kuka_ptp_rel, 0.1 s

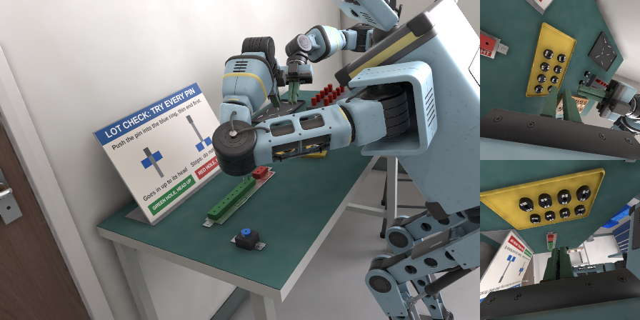R joints 126 39 -84 109 125 -57 137, 447 -11 152, -20 73 -65, -96 -27 -1, 3. L joints 115 45 -54 124 100 -86 97, 437 106 192, 14 -51 -85, 26 -80 53, 12. Torso joints 303. Base. Camera -161 1093 575, 56 -71 -44, -82 -55 -16

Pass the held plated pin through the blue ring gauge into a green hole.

R: PTP_REL {A1 -0.08, A2 -0.04, A3 -0.03, A4 0.11, A5 -0.13, A6 0.27, A7 0.10}
R: GRIP(0.0)
L: PTP_REL {A1 -0.68, A2 -2.40, A3 -0.78, A4 0.09, A5 -2.74, A6 2.03, A7 1.04}
